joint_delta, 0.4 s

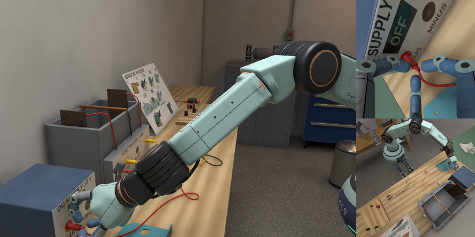R joints -25 55 62 112 -32 90, 747 232 54, 71 -17 -68, -66 16 -73, 20, tips 0 -18 133, 15 9 133, -15 9 132. Torso joints 262. Camera 516 731 470, 5 -95 -31, -100 -6 1

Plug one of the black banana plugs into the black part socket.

R506440588497496516501t500500500i500500500m500500500
